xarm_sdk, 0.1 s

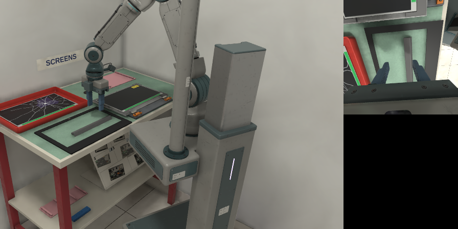R 329 296 75, 1 1 -100, -92 -40 -1, 56. Base. Camera -849 686 669, 75 -49 -45, -51 -86 8
arm.set_servo_cartesian([329.3, 296.4, 75.4, -179.5, 0.3, -66.4])
arm.set_gripper_position(430)
base.move(0.0, 0.0, 0.0)

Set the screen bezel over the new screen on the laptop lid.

arm.set_servo_cartesian([273.6, 307.2, 76.3, -179.8, 0.4, -66.4])
